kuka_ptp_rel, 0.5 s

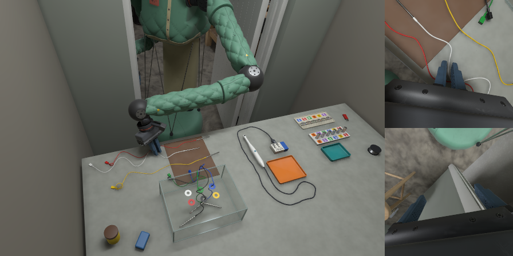R joints -34 3 -11 143 1 -100 1, 307 -158 674, 13 10 -99, -18 98 8, 110. L joints 65 44 -77 94 52 -99 -58, 828 329 815, 11 39 -92, 96 -27 0, 11. Torso joints 672. Camera 1409 684 1678, -65 -23 -72, -39 92 6

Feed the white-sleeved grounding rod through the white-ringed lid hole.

R: PTP_REL {A1 0.07, A2 -0.01, A3 0.02, A4 -0.04, A5 0.02, A6 -0.06, A7 -0.01}
L: PTP_REL {A1 -0.04, A2 -0.09, A3 -0.11, A4 0.02, A5 -0.44, A6 0.10, A7 0.27}
L: GRIP(3.4)
